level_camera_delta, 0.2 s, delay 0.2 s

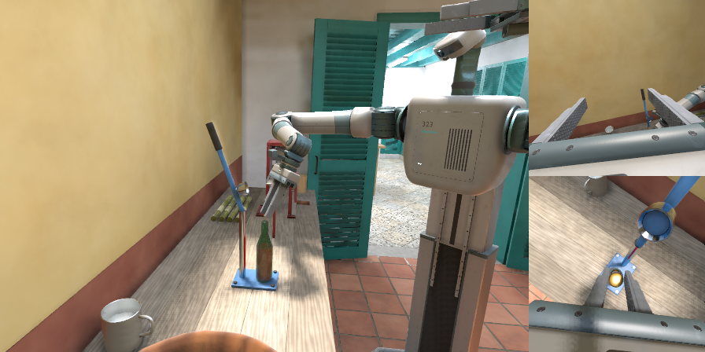R 14 372 1034, -41 90 -16, -36 -1 93, 31. L 360 -171 710, -96 8 26, 26 -1 96, 128. Camera 640, 0 23 97, 100 -2 0

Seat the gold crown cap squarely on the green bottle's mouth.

R487517495499500500497 L499500500
